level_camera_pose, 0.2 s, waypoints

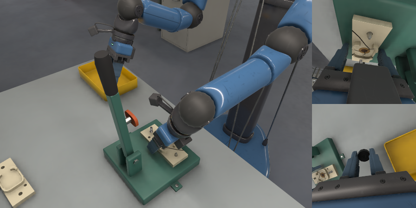R -141 457 642, -30 90 -32, -40 19 90, 27. L 23 541 452, -29 89 36, -78 0 -63, 73. Base. Camera 590, 0 66 75, 100 -1 0
R465614410470590468460519590027 L506635363471589536422500437073 B500500500

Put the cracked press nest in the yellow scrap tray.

R465614410470590468459518590024 L506635363471589536421500438033
